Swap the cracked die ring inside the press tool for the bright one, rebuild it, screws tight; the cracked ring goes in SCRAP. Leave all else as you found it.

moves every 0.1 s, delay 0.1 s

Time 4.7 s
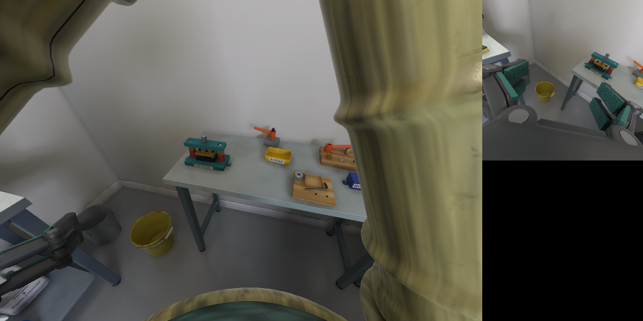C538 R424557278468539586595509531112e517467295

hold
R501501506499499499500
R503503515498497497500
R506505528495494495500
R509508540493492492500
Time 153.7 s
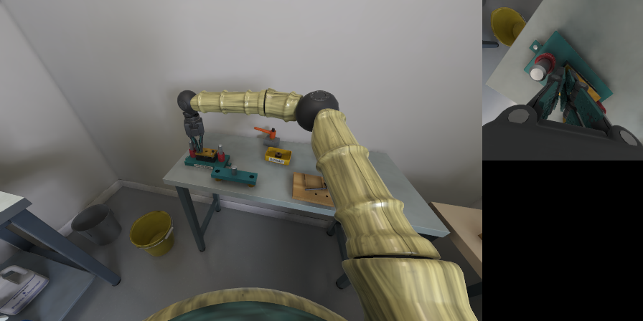C538 R450611418501600505598498521004e558544365

hold
R500500500500514500500
R500500500500527501500
R500500500501532501500e500497499
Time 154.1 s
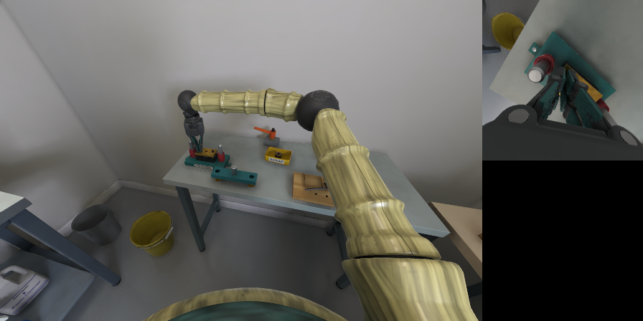C538 R450611418501600505600498507004e557543364

R500500500501530501500
R500500500500519501500
hold
hold
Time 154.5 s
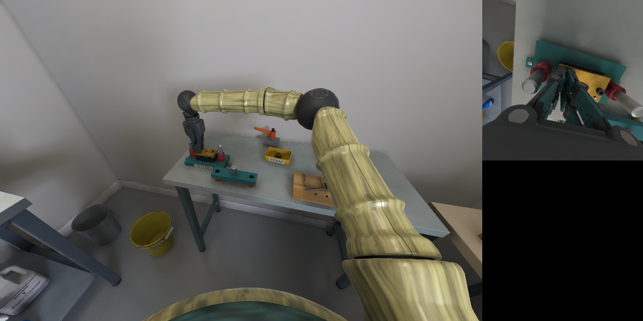C538 R450611418501600505596500473005e557542364

R500500500501514501500
R500500500501527501500
R500500500501532501500
R500500500501530502500
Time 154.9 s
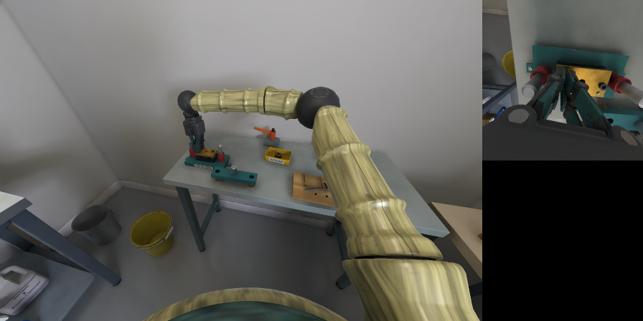C538 R450611418501600505586501449005e557540364

R500500500500519501500
R500500500500508500500
hold
hold
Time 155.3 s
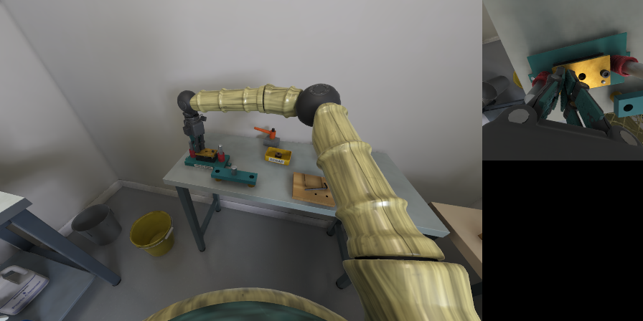C538 R450611418502600505573503432005e556539363

R500500500500506501500
R500500500500511501500
R500500500500513501500
R500500500499513501500
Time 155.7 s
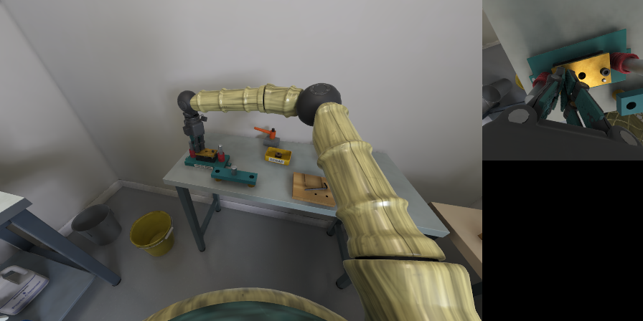C538 R450611418501600506567503426005e556538363

R500500500499509500500
hold
hold
R500500500499493500507
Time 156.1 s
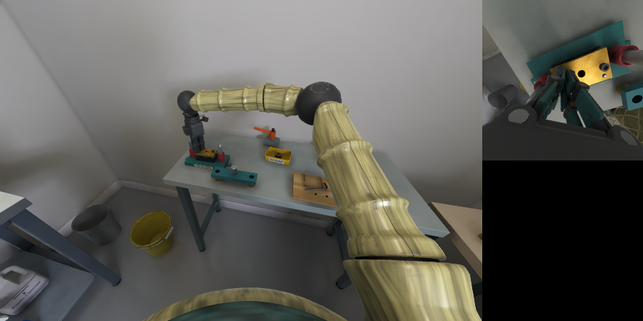C538 R450611418501600506561504421005e556538363

R500499500499482499500
R500499500499477499500
R499499500499476499500
R500498500499480499500
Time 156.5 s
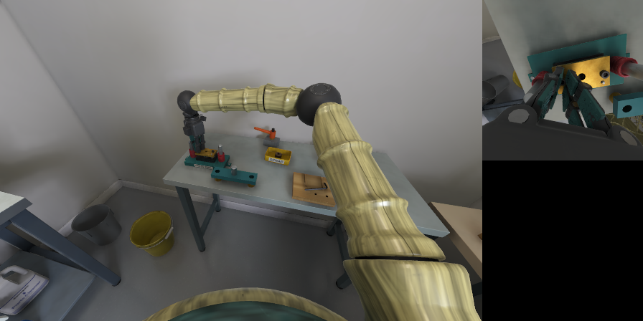C538 R450611418501600505580502440012e557540364

R500497500500485499500
R500497500500488499500
R500496499499490500500
R500494500497501501500
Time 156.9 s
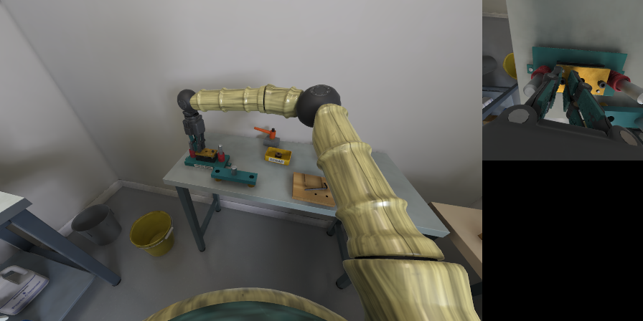C538 R450610418501600505592501460014e557540364

R500493501495511501500
R499495500496510501500
hold
hold
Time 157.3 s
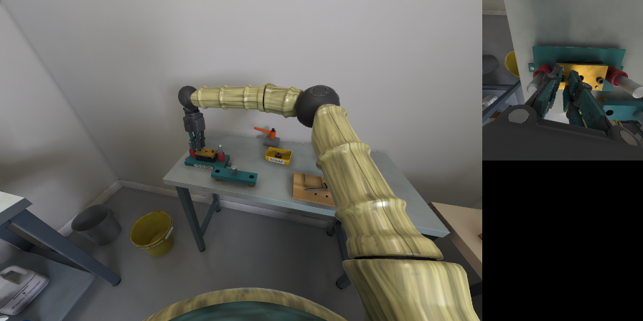C538 R450607418500600500587500452014e556540364

hold
R505500499500495500500
R511500498500491500500e513504501
R516499497500488500500
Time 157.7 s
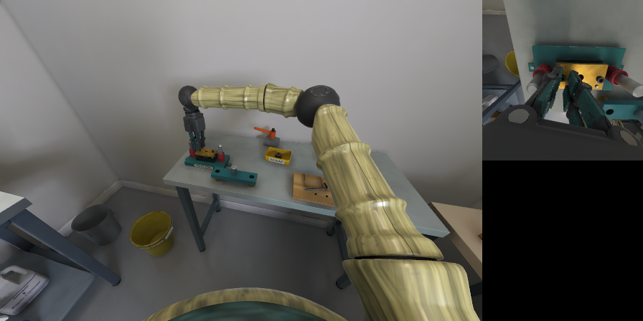C538 R452607418500600500591500458014e559541364

R518499496500485500500
R518499495501484500500
R519500495500484500500
R519500495500483499500
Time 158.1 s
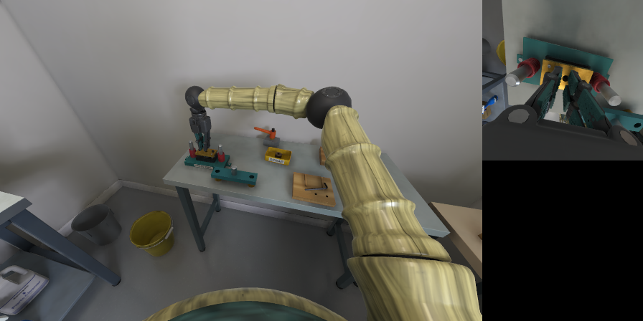C538 R461607416500600500598500480014e568541364

R518500496500484499500
R515499496500487500500
R512499497500487500500
R507501499500474499500
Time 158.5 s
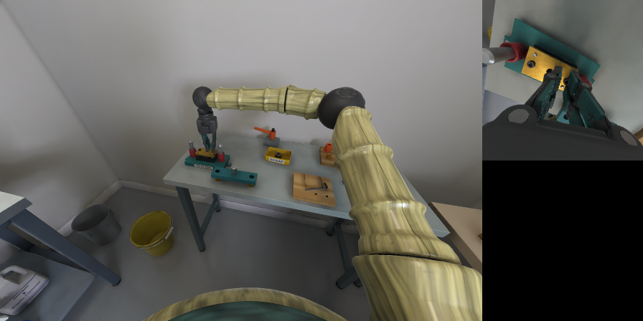C538 R467607415500600501600500500014e575542363

R501501500499459499500
R498501500499452500500e501513503
R499501499500450500500
R501502499500450500500
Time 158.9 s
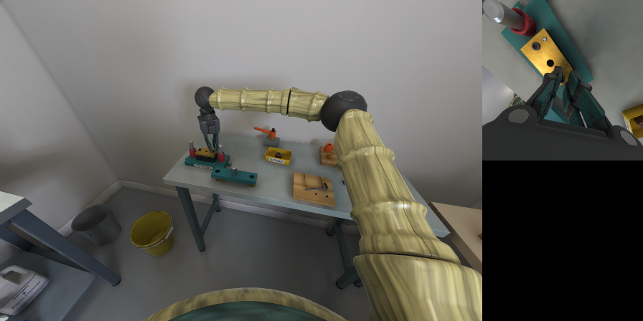C538 R468607414500600500576500565014e576546364

R500500500500451500500
R500501500500451499500
R500502500500450499500e500512503
R499501500500450500500
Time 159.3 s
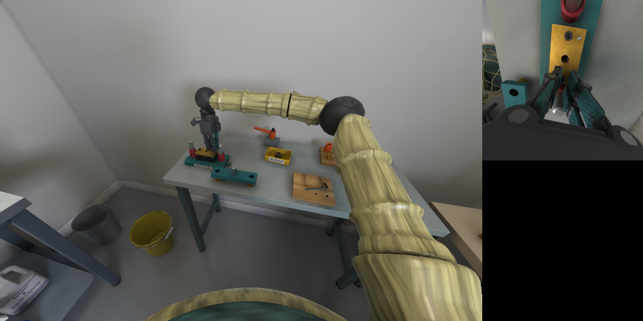C538 R468608414501600501520499598014e577550365

R500501500499451500500
R500501500500451500500
R500501500500450500500
R501501500500450499500
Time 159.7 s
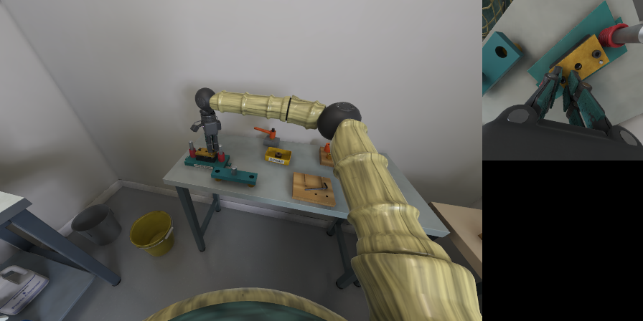C538 R468609415500600500439500579014e577553365

R500501500500451500500e500510502
R499501499500451500500
R500502500500450500500
R500500500500450500500
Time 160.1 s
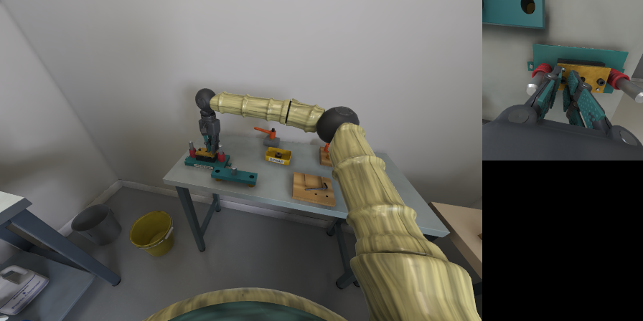C538 R468609414500600500403500525014e577557366

R500500499500451499500
R500501499500450499500e500508501
R499502500500454500500
R500502501500472500500
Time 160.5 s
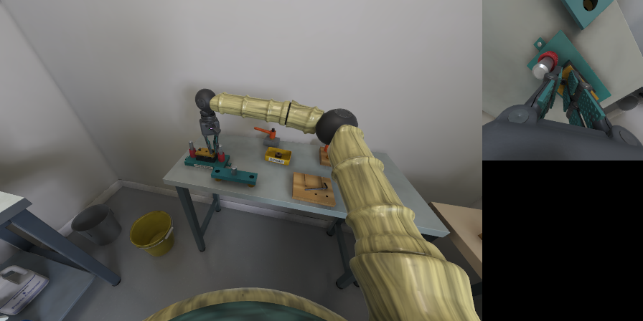C538 R468609414500600500412500452014e577559366

R500500500500490500500
hold
hold
R500500500500501500494
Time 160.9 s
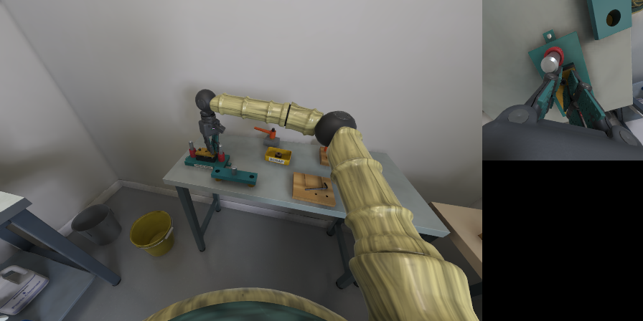C538 R468610414500600500422500438014e577559366

hold
hold
R501499500
hold
hold
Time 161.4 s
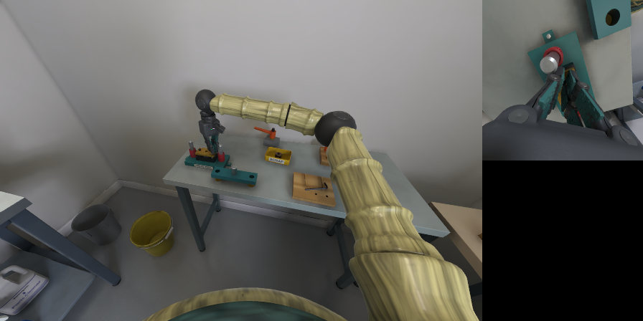C538 R468610414500600500421500438007e577560366

R501499500500521500500e499479497
R501499500500542500500
R501499500500550499500
R501499500500551499500
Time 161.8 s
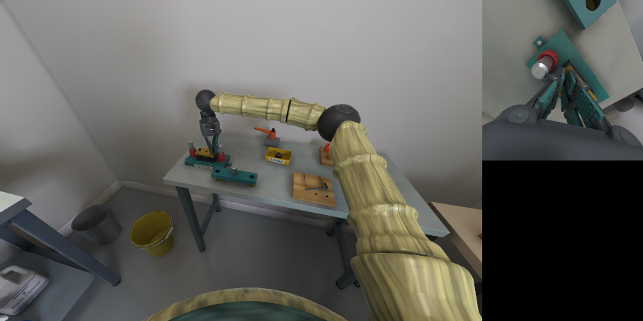C538 R468610414500600500400500493007e577553365

R501499500501551500500
R501499500501551500500
R501499500500551500500
R501499500500551500500e499494499
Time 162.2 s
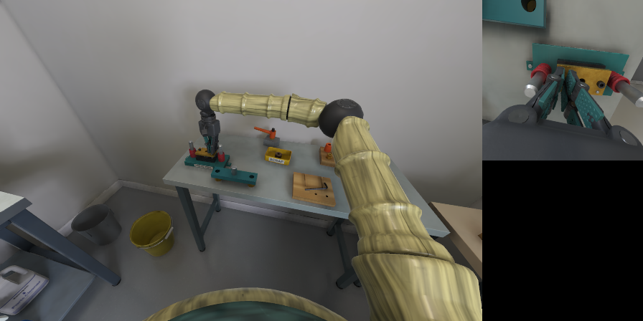C538 R468610414500600500423500564007e577549364

R501499500500551500500
R501499500500551500500
R500499500500550500500
R500499500500551500500
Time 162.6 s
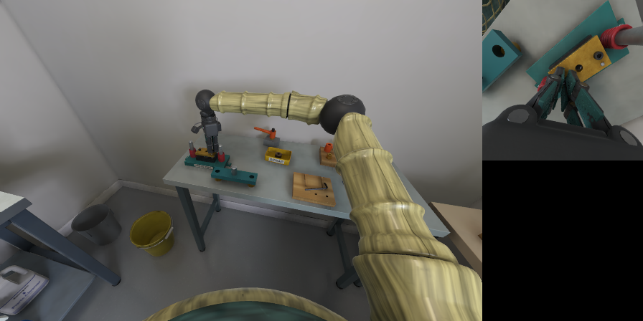C538 R468610414500600500480500598007e576546364

R500499500500551500500
R500499500500550500500
R500499500500550500500
R500499500500550500500e497491498
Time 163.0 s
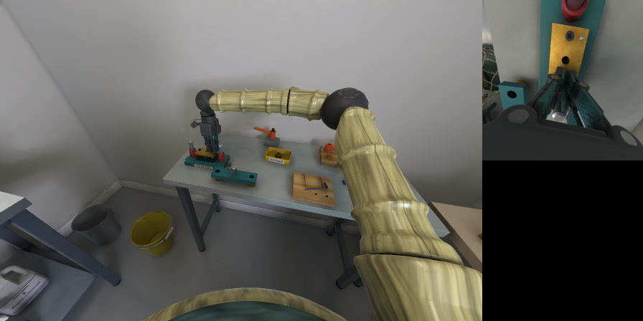C538 R468610414500600500554500584007e575541363

R500499500500550500500
R500499501501550499500
R500499501501551499500
R500499501500552500500
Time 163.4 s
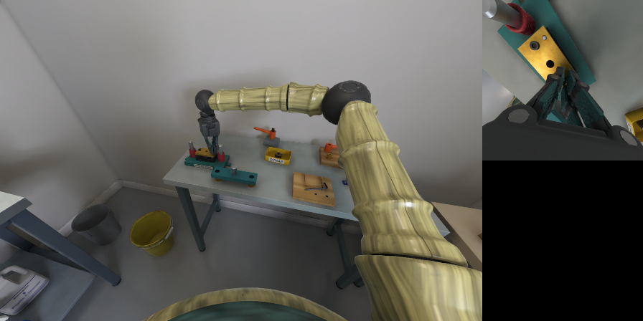C538 R468610414501600500597499523007e574536361

R501500501500552500500
R501500501501552500500
R500500501501552500500e496487495
R500500501501553500500
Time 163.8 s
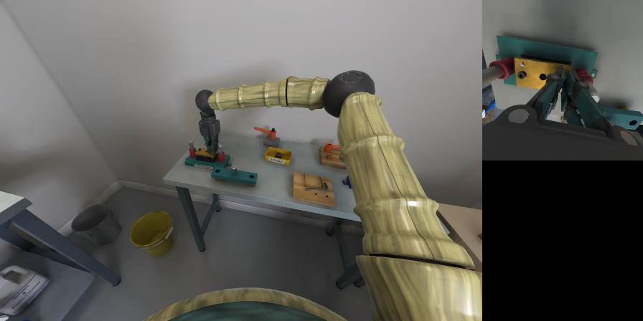C538 R468610414500600500585500447007e572530359

R500500501501553500500
R501500501501553500500
R501500501500548500500
R501500501500528499500
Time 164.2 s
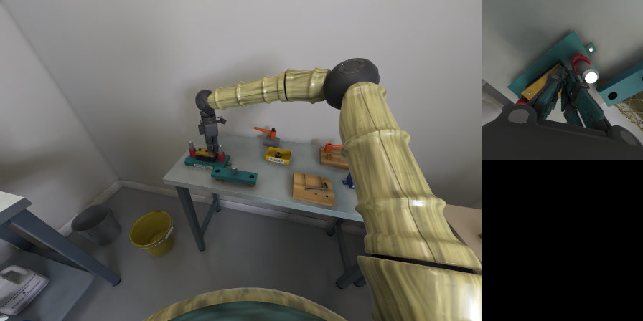C538 R468610414500600500522500402007e569523357

R501500501500509499500
hold
hold
R501500501501499500507
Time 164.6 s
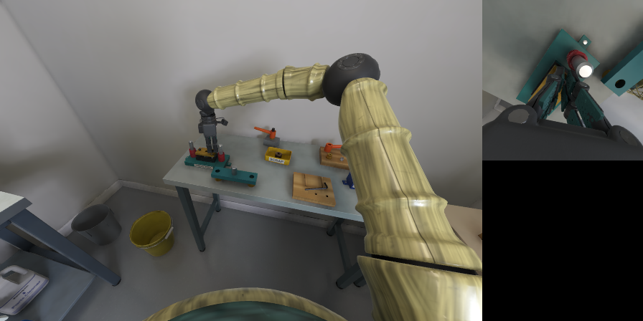C538 R468610414500600500514500401007e568522356

hold
hold
hold
R499499499500495500500
